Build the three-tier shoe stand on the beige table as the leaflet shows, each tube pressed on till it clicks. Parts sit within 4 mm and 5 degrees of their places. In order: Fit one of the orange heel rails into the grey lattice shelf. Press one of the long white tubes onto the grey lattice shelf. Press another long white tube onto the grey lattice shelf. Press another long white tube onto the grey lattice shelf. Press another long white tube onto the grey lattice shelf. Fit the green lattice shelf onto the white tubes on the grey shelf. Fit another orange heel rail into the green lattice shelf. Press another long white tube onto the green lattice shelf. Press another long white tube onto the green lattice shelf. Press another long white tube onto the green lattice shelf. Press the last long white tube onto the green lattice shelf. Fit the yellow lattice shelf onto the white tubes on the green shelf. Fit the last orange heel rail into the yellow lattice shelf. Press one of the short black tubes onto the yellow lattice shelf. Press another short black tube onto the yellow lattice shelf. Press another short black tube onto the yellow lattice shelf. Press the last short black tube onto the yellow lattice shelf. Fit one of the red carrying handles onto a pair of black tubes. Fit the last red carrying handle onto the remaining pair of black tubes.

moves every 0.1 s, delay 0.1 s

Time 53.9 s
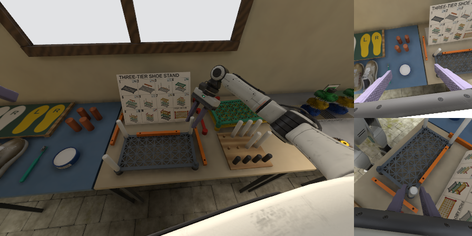C547 R516617347459587472443501583039e586570305 L384544304496591542600500509128e375501204 E485547

R511464501
R520463501
R532472502e522481497
R542485503e527482493
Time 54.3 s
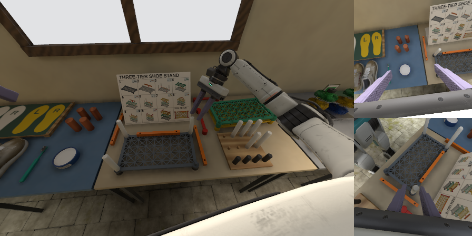C547 R525601348459587472444500583039e592562306 L384544304496591542600500509128e375501204 E485547

R547495503499501501500e527489489
R547502501e525495486
R548505500500500500500e523495486
R548505498
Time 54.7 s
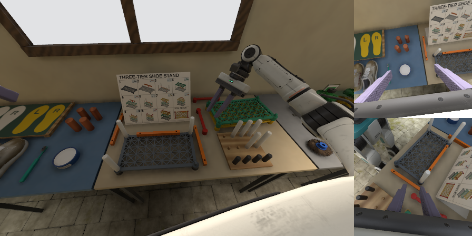C547 R546600349458586472444500583039e604559300 L384544304496591542600500509128e375501204 E485547

R548505495500499500500
R547505494
R545506494500499500500
R541508493
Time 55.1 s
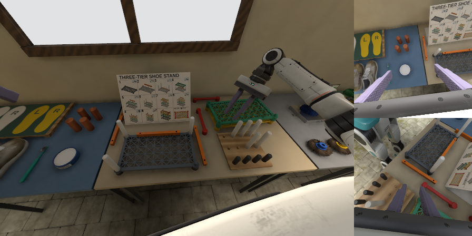C547 R564602347458586472444499583039e611557295 L384544304496591542600500509128e375501204 E485547

R531510494500499499500
R520511496
R510508498
hold
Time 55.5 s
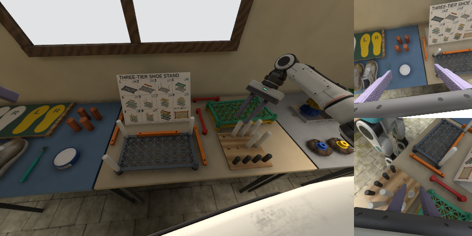C547 R577607345459586471443500582039e616556290 L384544304496591542600500509128e375501204 E485547

hold
hold
hold
R500509500
R500519501
